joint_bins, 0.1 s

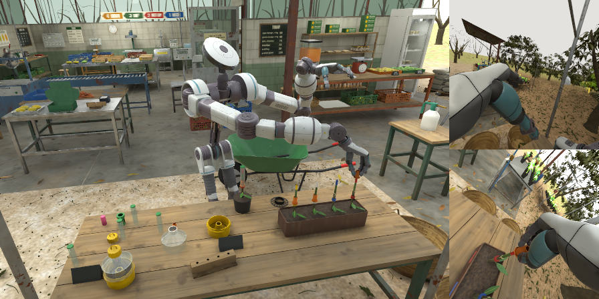R joints 95 -6 -83 45 71 -48 -11, 901 282 314, 25 -9 -96, 51 86 5, 11, tips 22 41 153, 34 74 155, 9 72 155. L joints 46 61 13 135 35 -89 84, 590 450 714, 81 -20 -55, -49 -75 -44, 119, tips 21 14 152, 30 -130 154, 6 -130 154. Torso joints 541. Base. Camera 1609 -964 1041, -77 48 -42, 54 84 -2

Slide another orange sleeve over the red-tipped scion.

125 127 127 126 127 131 127 0 128 128 128 128 128 128 128 128 128 128 128 128 128 128 128 128 255 128 128 128 128 128 128 128 128 128 128 128 128 128
